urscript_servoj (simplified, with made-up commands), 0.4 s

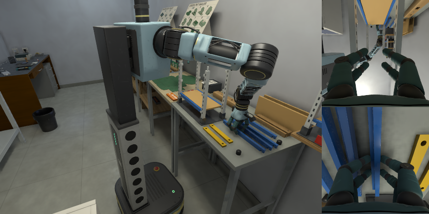R joints 78 59 -121 96 -103 50 54, 415 -321 794, 0 0 -100, -98 18 0, 17, tips 19 -16 130, 19 16 130, -19 17 130, -19 -16 130. L joints 55 64 -62 89 -34 77 -1, 449 179 1077, -17 -92 -34, 98 -18 0, 30, tips 18 23 131, 19 -23 131, -19 -23 131, -19 23 131. Torso joints 771. Base. Camera -312 -763 1350, 44 76 -47, 86 -52 -3
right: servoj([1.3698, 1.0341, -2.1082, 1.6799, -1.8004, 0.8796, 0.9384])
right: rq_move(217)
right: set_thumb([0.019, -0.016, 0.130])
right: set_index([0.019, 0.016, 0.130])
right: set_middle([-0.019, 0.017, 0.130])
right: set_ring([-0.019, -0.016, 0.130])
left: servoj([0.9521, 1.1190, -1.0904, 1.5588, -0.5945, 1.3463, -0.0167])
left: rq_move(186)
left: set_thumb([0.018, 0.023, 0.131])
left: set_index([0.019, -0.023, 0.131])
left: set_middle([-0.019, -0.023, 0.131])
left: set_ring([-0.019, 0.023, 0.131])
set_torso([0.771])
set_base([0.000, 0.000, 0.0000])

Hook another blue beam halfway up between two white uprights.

right: servoj([1.4114, 1.0761, -2.0986, 1.7373, -1.7985, 0.9262, 0.9390])
right: rq_move(255)
right: set_thumb([0.019, 0.017, 0.109])
right: set_index([0.019, -0.029, 0.094])
right: set_middle([-0.019, -0.029, 0.093])
right: set_ring([-0.019, 0.030, 0.093])
left: servoj([0.9516, 1.1204, -1.0901, 1.5607, -0.5941, 1.3456, -0.0169])
left: rq_move(187)
left: set_index([0.019, -0.023, 0.132])
